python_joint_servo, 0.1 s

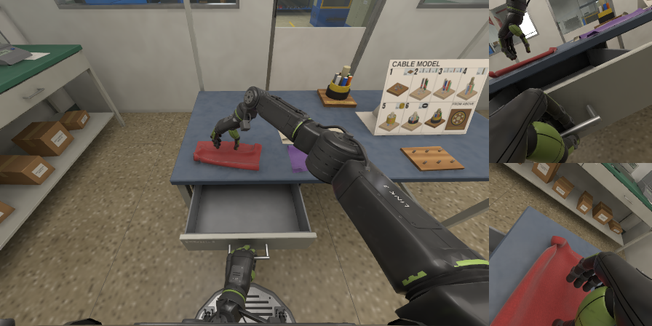R joints 79 -3 -75 31 101 -64 -54, 612 70 849, 0 1 -100, 17 99 1, 55, tips 15 12 125, 21 82 126, 4 82 126, -13 83 122, -28 84 109. L joints -6 24 -76 120 -59 -67 89, 253 -29 701, 40 -31 -86, -91 0 -42, 0, tips 15 -43 122, 18 -56 126, 4 -52 123, -12 -49 121, -29 -57 109. Torso joints 353. Base. Head 0 48. Camera 102 0 1320, 67 0 -74, 0 -100 0
right.servo_j([1.385, -0.058, -1.308, 0.542, 1.755, -1.123, -0.944])
right.gripper.move(0.055)
right.move_thumb(0.015, 0.012, 0.125)
right.move_index(0.021, 0.082, 0.126)
right.move_middle(0.004, 0.082, 0.126)
right.move_ring(-0.013, 0.083, 0.122)
right.move_little(-0.028, 0.084, 0.109)
left.servo_j([-0.104, 0.418, -1.321, 2.096, -1.026, -1.169, 1.558])
left.gripper.move(0.000)
left.move_thumb(0.015, -0.043, 0.122)
left.move_index(0.018, -0.056, 0.126)
left.move_middle(0.004, -0.052, 0.123)
left.move_ring(-0.012, -0.049, 0.121)
left.move_little(-0.029, -0.057, 0.109)
torso.move(0.353)
base.move(0.000, 0.000, 0.000)
head.move(0.001, 0.837)

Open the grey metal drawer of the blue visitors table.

right.servo_j([1.385, -0.056, -1.309, 0.547, 1.754, -1.122, -0.942])
right.gripper.move(0.054)
right.move_middle(0.004, 0.081, 0.126)
left.servo_j([-0.116, 0.419, -1.327, 2.111, -1.041, -1.181, 1.550])
left.move_thumb(0.019, -0.068, 0.109)
left.move_index(0.020, -0.036, 0.117)
left.move_middle(0.005, -0.047, 0.121)
left.move_ring(-0.012, -0.047, 0.120)
left.move_little(-0.028, -0.055, 0.108)
